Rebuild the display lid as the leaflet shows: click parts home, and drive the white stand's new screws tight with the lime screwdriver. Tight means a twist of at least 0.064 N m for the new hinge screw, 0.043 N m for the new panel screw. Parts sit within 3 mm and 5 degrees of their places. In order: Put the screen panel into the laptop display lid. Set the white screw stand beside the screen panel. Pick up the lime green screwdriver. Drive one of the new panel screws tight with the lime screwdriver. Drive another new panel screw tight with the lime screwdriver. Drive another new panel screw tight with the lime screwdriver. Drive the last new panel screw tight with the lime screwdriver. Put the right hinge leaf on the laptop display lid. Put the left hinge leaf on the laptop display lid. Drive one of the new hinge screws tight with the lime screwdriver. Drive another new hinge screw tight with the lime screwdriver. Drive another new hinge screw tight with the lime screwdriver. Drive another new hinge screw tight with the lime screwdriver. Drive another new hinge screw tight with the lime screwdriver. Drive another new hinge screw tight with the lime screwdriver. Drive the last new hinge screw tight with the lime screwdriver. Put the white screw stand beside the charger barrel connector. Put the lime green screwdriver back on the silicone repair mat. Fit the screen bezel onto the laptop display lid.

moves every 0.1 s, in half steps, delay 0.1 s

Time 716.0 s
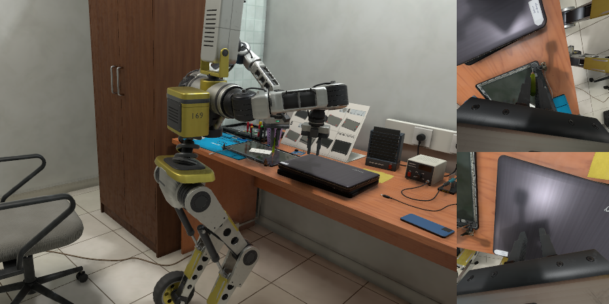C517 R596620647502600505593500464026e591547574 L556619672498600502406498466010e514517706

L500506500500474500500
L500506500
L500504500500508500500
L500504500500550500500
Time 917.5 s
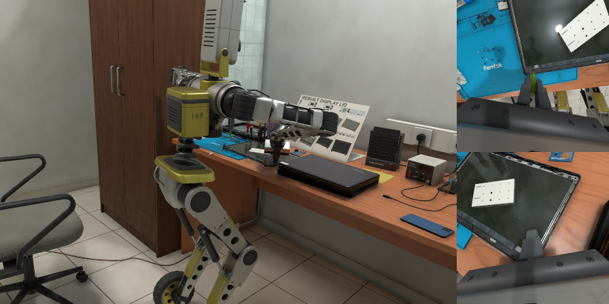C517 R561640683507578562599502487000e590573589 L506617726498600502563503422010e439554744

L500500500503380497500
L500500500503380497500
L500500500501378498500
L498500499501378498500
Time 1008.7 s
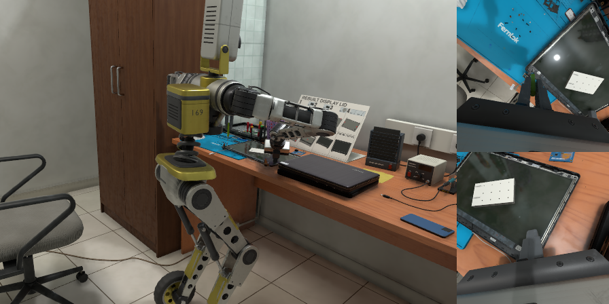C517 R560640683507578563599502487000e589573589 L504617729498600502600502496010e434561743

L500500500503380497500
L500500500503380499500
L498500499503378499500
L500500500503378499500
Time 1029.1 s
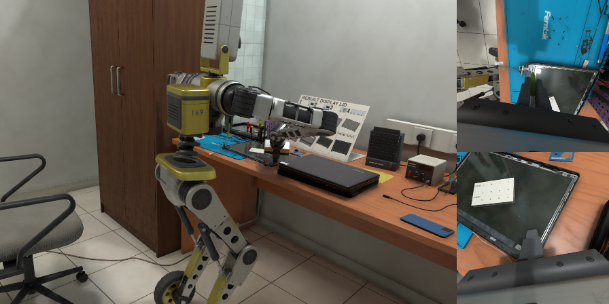C517 R560640683507578562599502487000e589573589 L503617729498600501565500576010e434561743

L500508500502476501500
L500508500500496500500
L499508502500508500500
L499508502497550501500
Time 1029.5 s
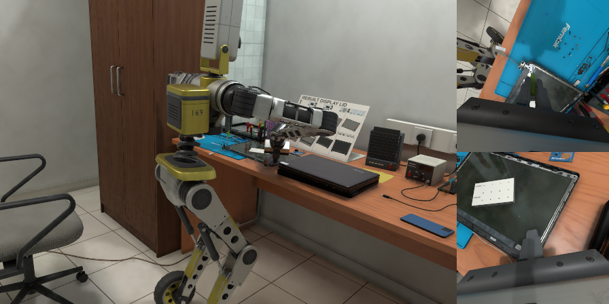C517 R560640683507578563599502487000e589573589 L503617729498600502548499588010e434561743

L499508502497596503500
L499506502497618503500
L502506501497622503500
L502508501497624503500
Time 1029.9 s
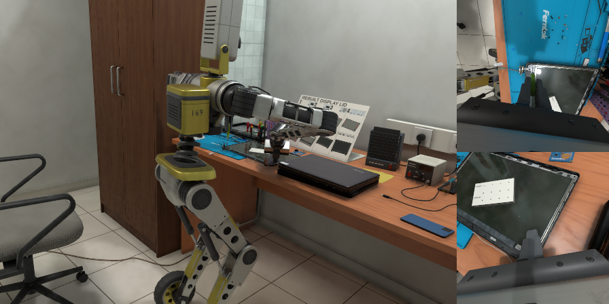C517 R560640683507578563599502487000e589573589 L503617729498600502593501538010e434561743

L502508501497624501500
L500506500497622501500
L500506500497622503500
L502506501497622503500e503494503
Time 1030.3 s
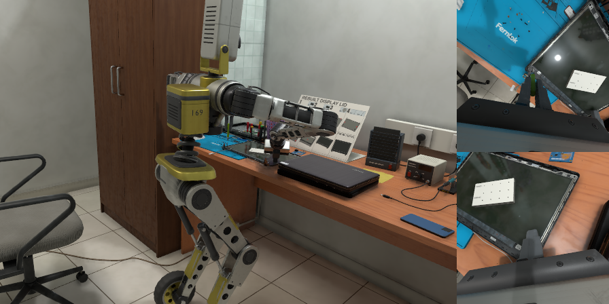C517 R560640683507578563599502487000e589573589 L504618729499600502587502451010e434561743

L502506501497622503500
L502506501497622501500
L500508500497614501500
L500508500497572501500
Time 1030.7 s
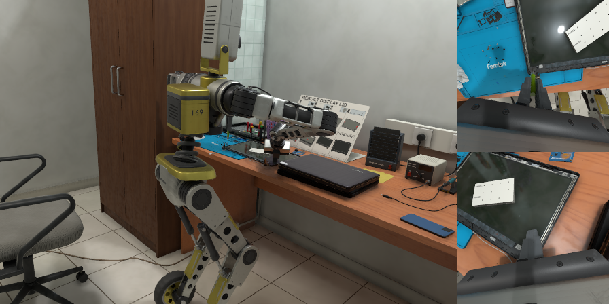C517 R560640683507578563599502487000e589573589 L504618729498600502516502401010e434561743

L500506500499528502500
hold
hold
L499498502500490500500
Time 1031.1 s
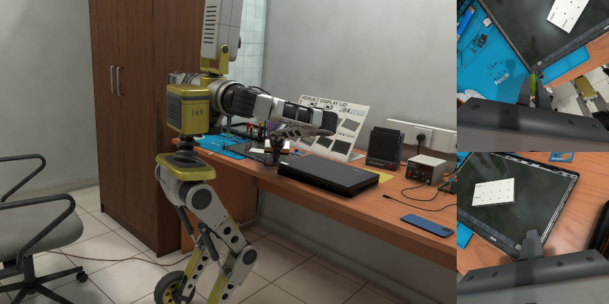C517 R560640683507578563599502487000e589573589 L504618729498600502494502400010e434561743

L500492500500480500500
L502494501500484500500
hold
hold
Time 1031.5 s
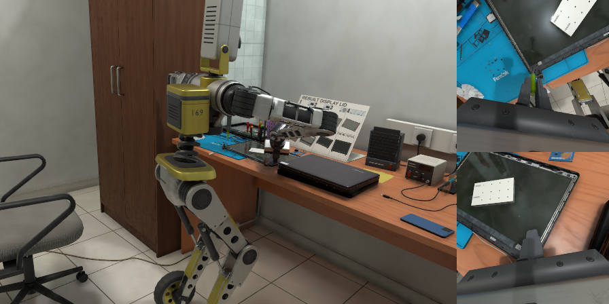C517 R560640683507578562599502487000e589573589 L504617729498600502503502400010e435561743

L500500500500498500500
hold
hold
R501500503 L499492502500496500500
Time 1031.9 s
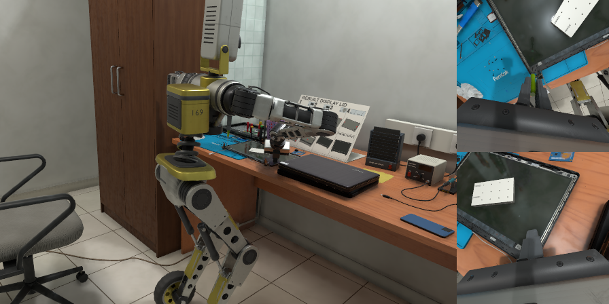C517 R560640683507578562599502487000e589573589 L504616729498600502504502400010e435561743

R501490503 L499480502500488500500
R501468503 L500456500499464497500
R499442502 L500434500499438497500
R500422500e510444497 L500420500499418497500
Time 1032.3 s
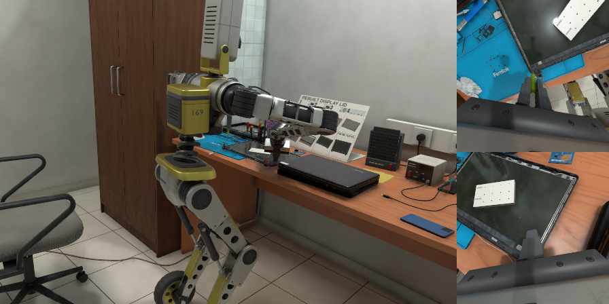C517 R561636683507578562599502487000e590569588 L504610729499600501523501403010e434559743

R500414500 L502418501499410497500
R500428500 L503436499500426500500
R500454500 L501460498500452500500
R499480502 L500482500498476499500
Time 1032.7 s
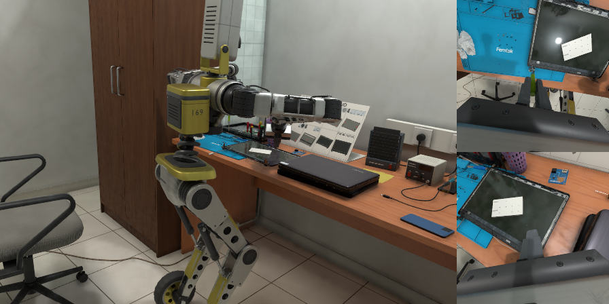C517 R560620683507578562599502487000e591559587 L504594729500600500572500431010e436558744

R499494502
hold
hold
B500500505
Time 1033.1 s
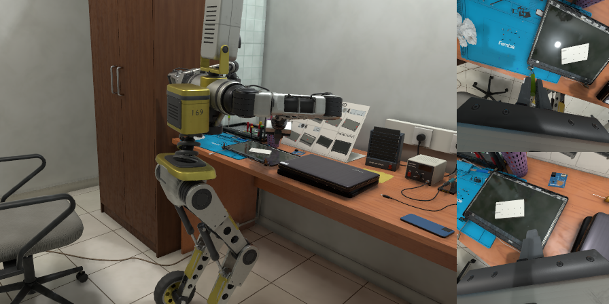C517 R560618683507578562599502487000e591559588 L504593729500600500577500436010e436558744

B500500517
B500500534
R497500501 B500500550
L497500501 B500500560
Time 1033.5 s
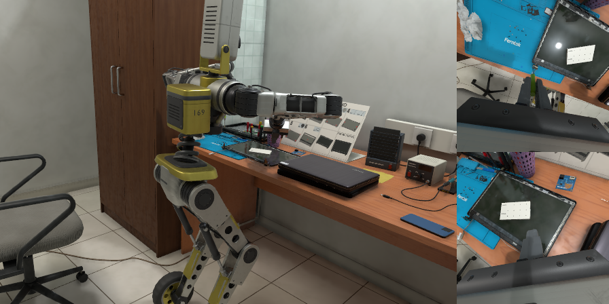C517 R554618690501578563600502496000e594559598 L494593731500600500582500443010e425558739

B500500563
B500500560
B500500551
B500500536
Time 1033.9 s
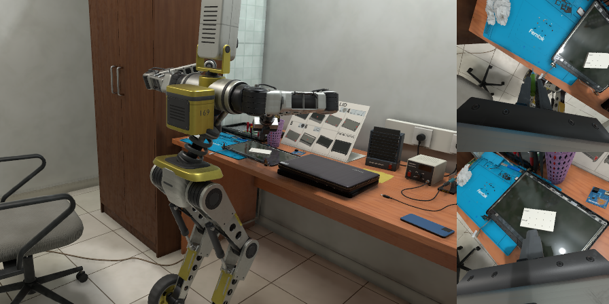C517 R540618703490578562599502514000e596559619 L474593732500600500591499458010e404558728

B500500518
L503500499
R503500499
hold
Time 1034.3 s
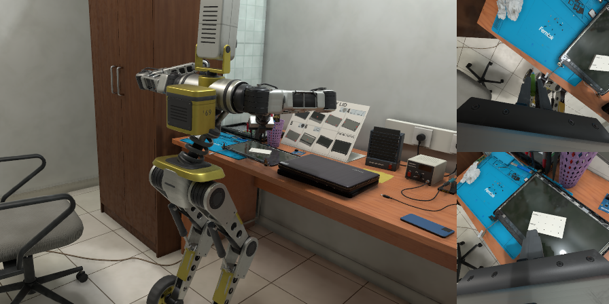C517 R538618704488578562598502517000e596559623 L470593731500600500592500461010e401558725

hold
hold
R500490500499502502540
R502482501497506503540
R503478503490518509540
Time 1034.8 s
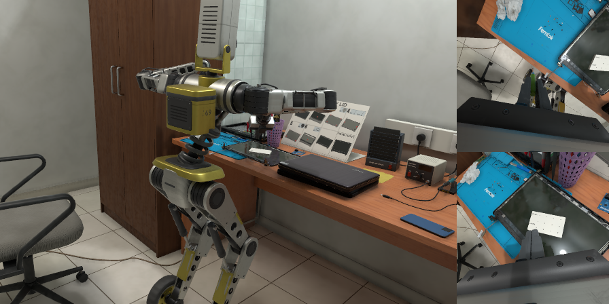C517 R538617704488578561599503516030e596558622 L470593731500600500592500461010e401558726

R505480508484532520540
R510490514474552531531
R513502517465568536500e484500532
R513512517462580539500e476500542
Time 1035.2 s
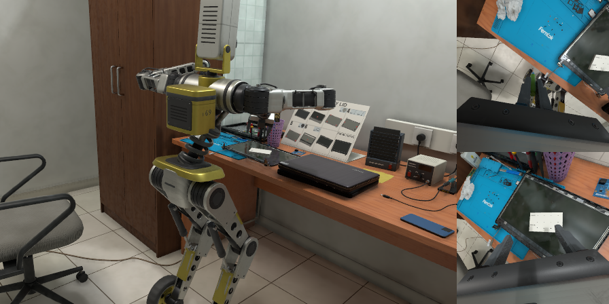C517 R540614706491585552597520484086e593557627 L470593731500600500592500461010e401558725

R513518517461590537500
R513520517461594532500
R512520519463596527500
R515522518465596519500
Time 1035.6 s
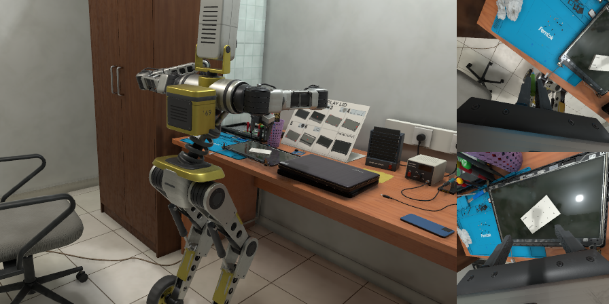C517 R542618710494595530557528423086e587559637 L470593731500600500592500461010e401558726

R515520518467596514500
R512516515469586510500
R509514512475572506500
R507508509482552502500
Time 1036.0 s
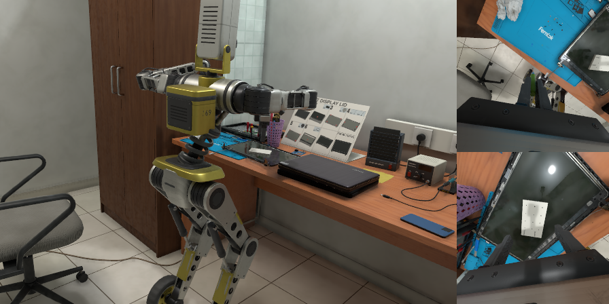C517 R545622714497600508493508401086e578561646 L470593732500600500592500461010e401558726

R504504506489532500500
R503502503496514499500
hold
R500500500
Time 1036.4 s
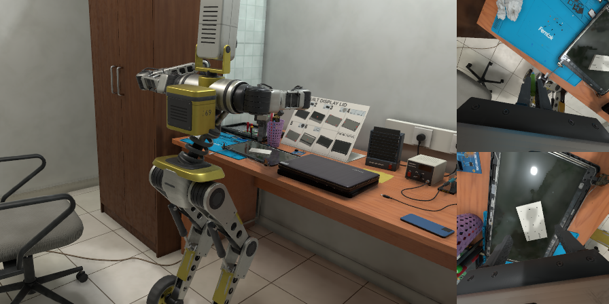C517 R546623715498600502472501404086e576562648 L470593731500600500592500461010e401558726

hold
hold
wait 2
R500508500
R500518500
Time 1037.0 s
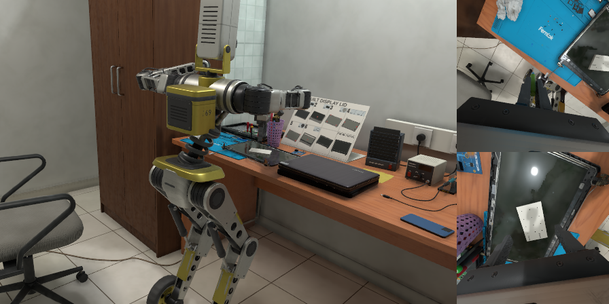C517 R546623715499600502472502404086e576562648 L470593731500600500592500461010e401558726

R497534501
R497546501
R496554501499498502500
R497554503
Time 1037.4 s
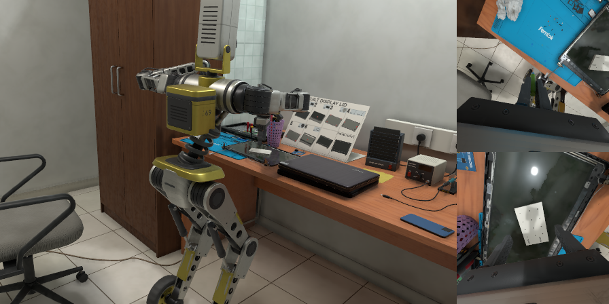C517 R546631715498600502472501404086e575567649 L470593732500600500592500461010e401558726

R497546501
R497532501502500501500
R500518500
R500510500
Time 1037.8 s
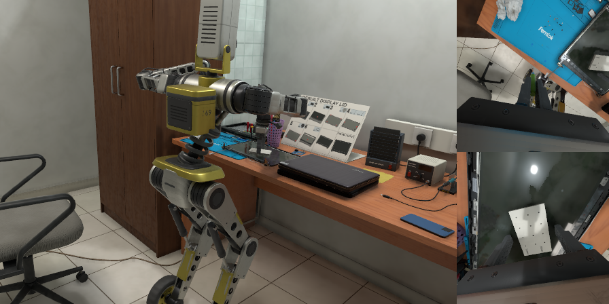C517 R545639716498600502473502404086e573571649 L470593731500600500592500461010e401558726

R500504500
hold
hold
R500500500500500500493
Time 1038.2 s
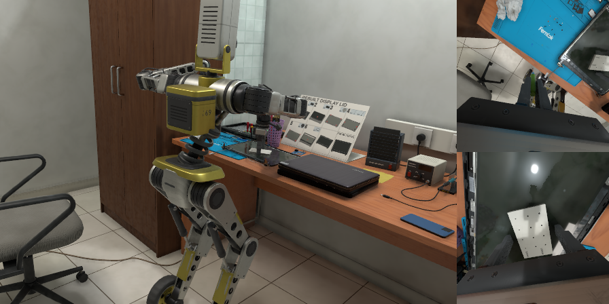C517 R545640715498600502473502404086e573571649 L470593731500600500592500461010e401558726

hold
R500500500500500500493
hold
R500500500500500500493
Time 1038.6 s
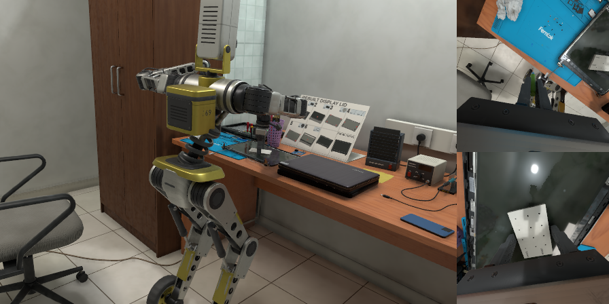C517 R545640715498600502473502404072e573571649 L470593731500600500592500461010e401558726

hold
R500500500500500500493
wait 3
R500500500500500500493
hold
hold
R500496500
R500490500
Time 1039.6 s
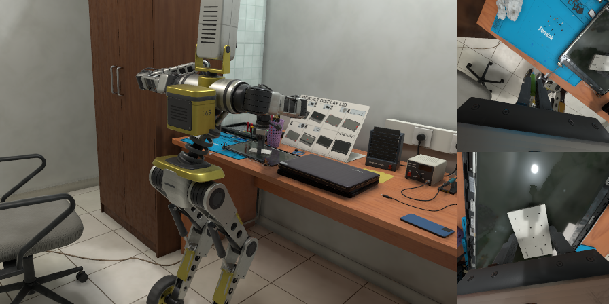C517 R545640715498600502473502404063e573571649 L470593731500600500592500461010e401558726

R500476500
R500466500
R500456500
R500454500
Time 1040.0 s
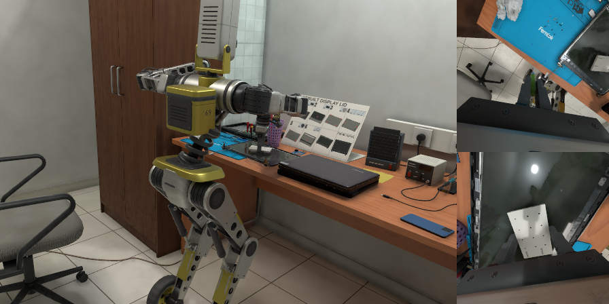C517 R545635715498600503473502404063e574567649 L470593731500600500592500461010e401558726

R500464500
R502476501
R500488500
hold
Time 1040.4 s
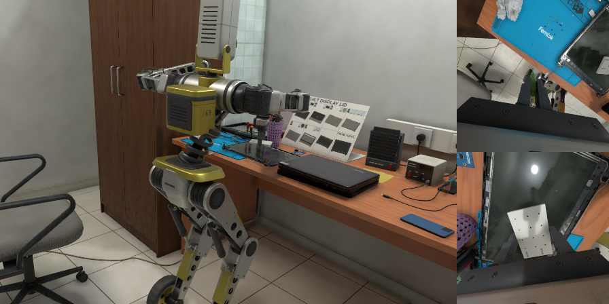C517 R545628715498600502473502404063e575564648 L470593732500600500592500461010e401558726

hold
hold
hold
R500486500
R500468500
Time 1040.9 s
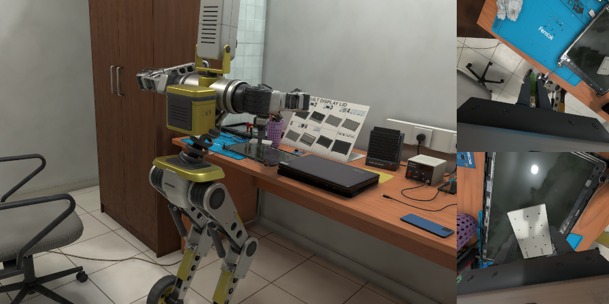C517 R545627715498600502473502404063e575564648 L470593732500600500592500461010e401558726

R500442500
R501426498
R500432500
R500456500
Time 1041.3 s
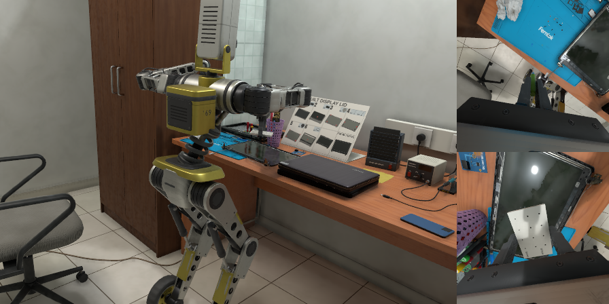C517 R545613715498600503473502404063e576557648 L470593731500600500592500461010e401558726

R500478500
hold
R500500500
hold
R500500500
R501492496
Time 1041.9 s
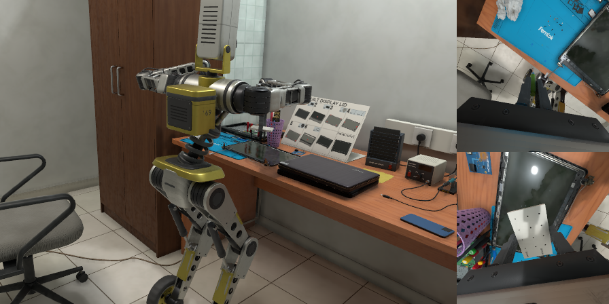C517 R545611715498600502473502404063e576556648 L470593732500600500592500461010e401558726

R505486491
R520484475500504500500
R533486457500506500500
R549490437500508500500
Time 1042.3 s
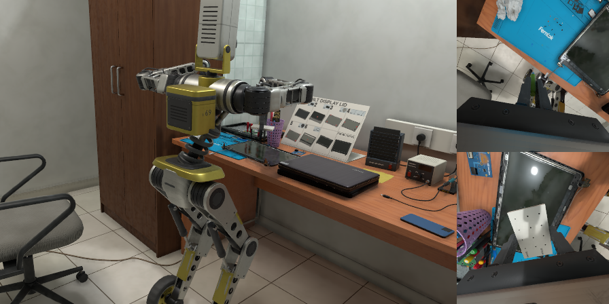C517 R548608712498600503471502404063e581554643 L470593732500600500592500461010e401558725

R558498421497508501500
R564506412497510501500
R568510408497510501500
R568512406498512499500e548496403
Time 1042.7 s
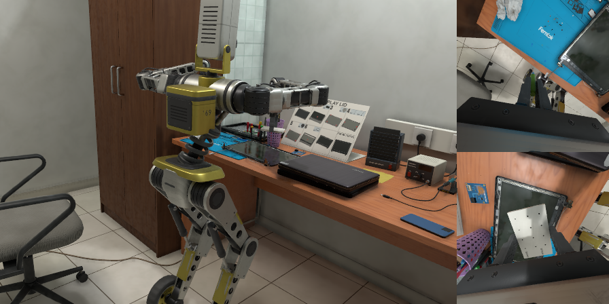C517 R560608695498600503465502406063e594555625 L470593732500600500592499461010e401558725

R568512406498512499500 Le500500500
R568510408497510501500
R570510408497510501500
R568514406497510501500
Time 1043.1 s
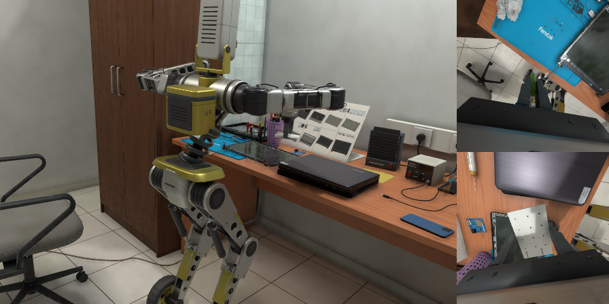C517 R575610674498600502457501409063e602554603 L470593731500600500592500461010e401558725

R568512408498510499500
R568510408498512499500
R570510408498512499500
R570510408498510499500
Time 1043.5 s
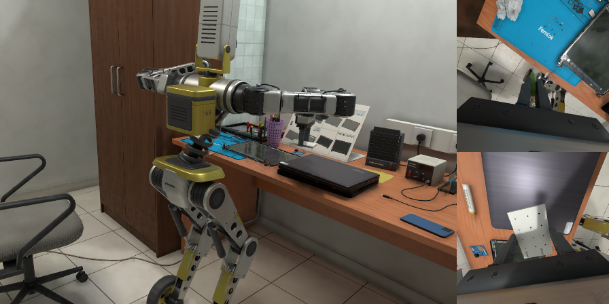C517 R590613654498600501450500413063e602556579 L470593731500600500592500461010e401558725

R568512408498510499500
R568512408498512499500
R568510408498512499500
R567510409498510499500
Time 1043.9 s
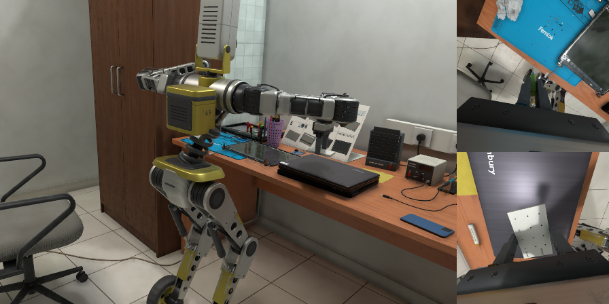C517 R605616634498600501443500418063e596557560 L470593731500600500592500461010e401558725

R567510409498510499500
R570510408498510499500
R570510408498512499500
R568510408500512500500
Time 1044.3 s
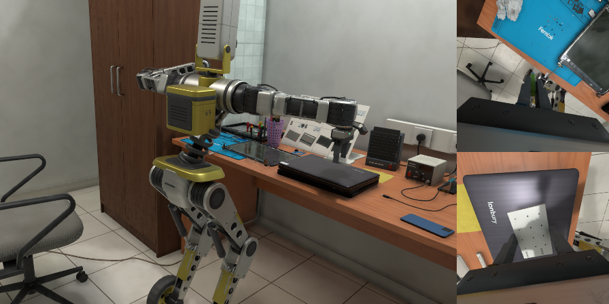C517 R620618614498600500437499422063e589557548 L470593731500600500592500461010e401558725

R568512408500510500500
R568512408498510499500
R567512409498512499500
R564516412498510499500
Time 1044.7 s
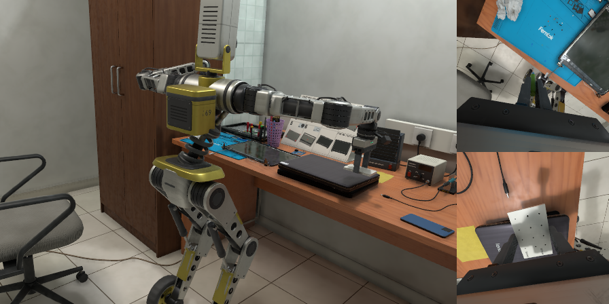C517 R634621594497600500431498428063e585556543 L470593731500600500592500461010e401558725

R558524421499508497500
R545542440499508497500
R532560458498506499500
R518570479
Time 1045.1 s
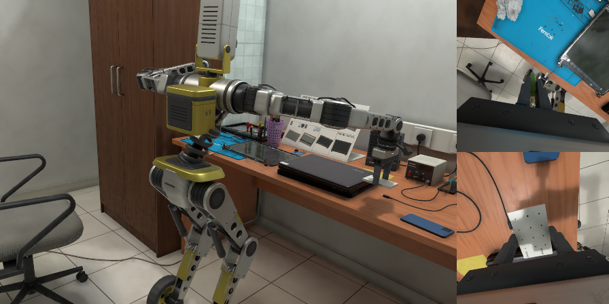C517 R646628578498600500426498433063e586557545 L470593731500600500592500461010e401558725

R507568492
R501550498
R500528500
R500512500
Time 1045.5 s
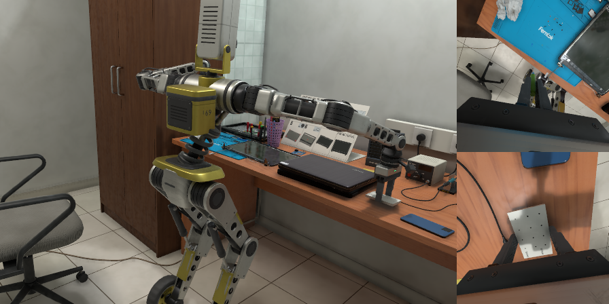C517 R647640576498600499426498433063e588559548 L470593731500600500592500461010e401558725

hold
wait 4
R500498500
hold
R500498500
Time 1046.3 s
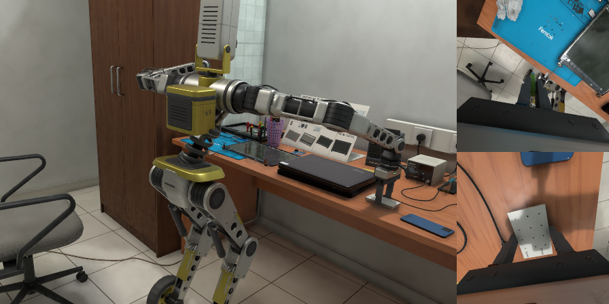C517 R647641576498600499426498433063e588559548 L470593731500600500592500461010e401558726

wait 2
R500500500
R500504500
R500508500
R500508500
R500508500
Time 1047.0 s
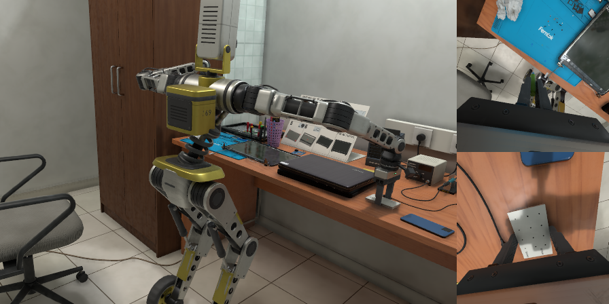C517 R647642576498600499426498433063e589559548 L470593731500600500592500461010e401558726

R500508500
R500500500
hold
hold
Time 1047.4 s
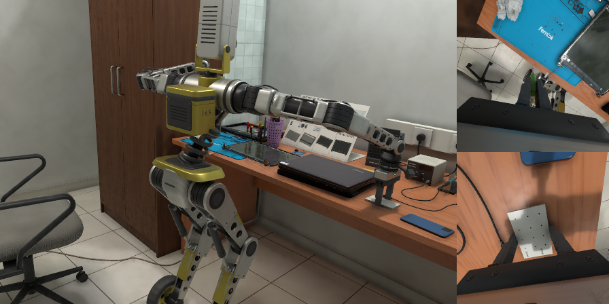C517 R647643576498600499426498433063e589559548 L470593731500600500592500461010e401558725

hold
hold
hold
R500500500500500500522
hold
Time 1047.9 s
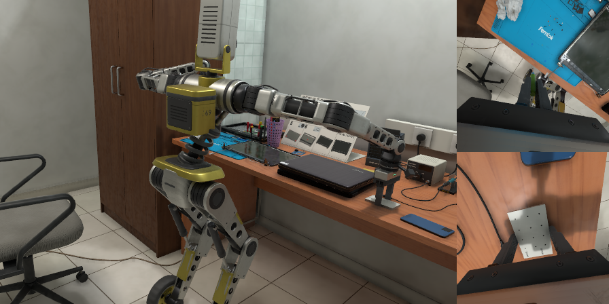C517 R647643576498600499426498433084e589559548 L470593731500600500592500461010e401558726

hold
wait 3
R500494500
R500484500
R500462500
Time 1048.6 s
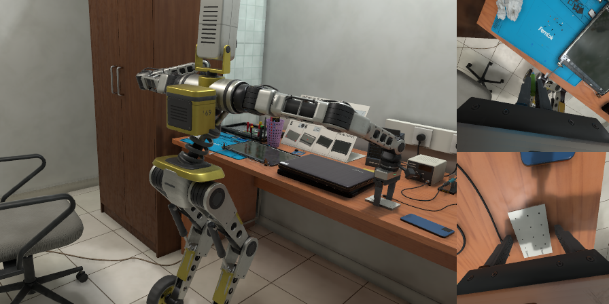C517 R647641576498600499426498433085e588559548 L470593731500600500592500461010e401558726

R500446500
R500448500
R502462501
R500480500
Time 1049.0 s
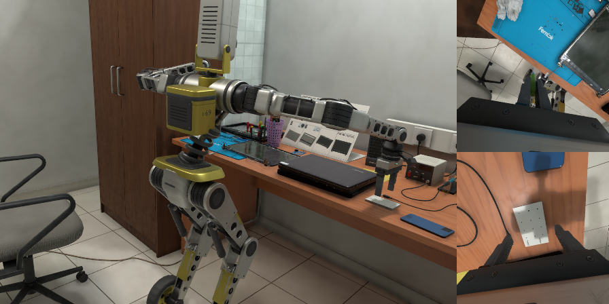C517 R648631576498600499426498433085e587557545 L470593731500600500592500461010e401558726

R500494500
hold
hold
hold
hold
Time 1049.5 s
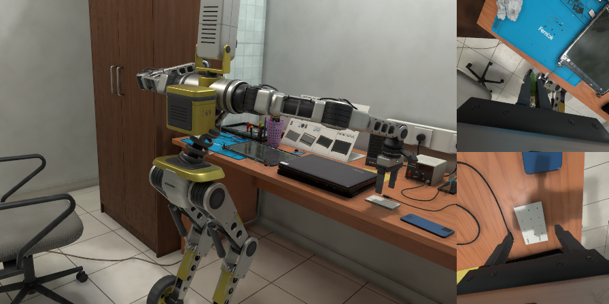C517 R648630576498600499426498433085e587557545 L470593731500600500592500461010e401558726

R500484500
R500464500
R500434500
R500416500
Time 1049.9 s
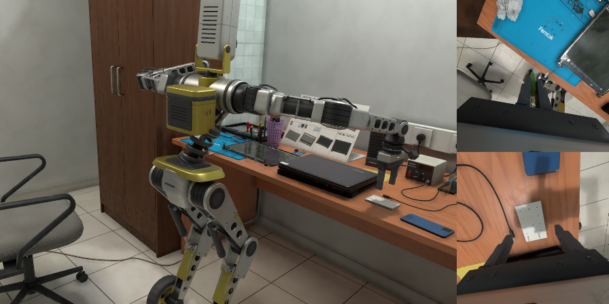C517 R648623577498600499426498433085e586556544 L470593731500600500592500461010e401558726

R500424500
R500450500
R500476500
hold
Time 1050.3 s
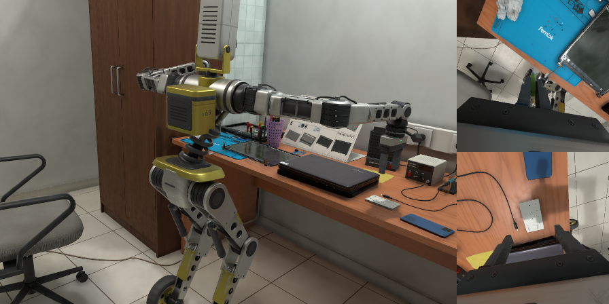C517 R648611576498600499426498433085e585555543 L470593731500600500592500461010e401558726

hold
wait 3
R500502500
hold
hold
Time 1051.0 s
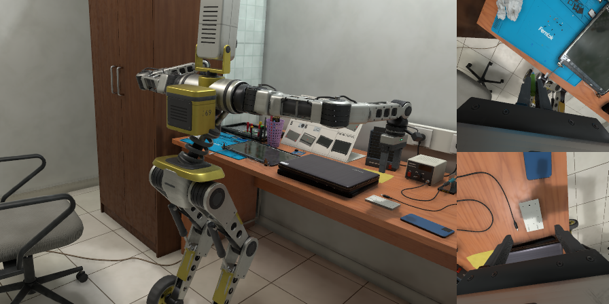C517 R648611576498600499426498433085e585555543 L470593731500600500592500461010e401558726

hold
B500500503
B500500512
B500500526
R501500504 B499500540
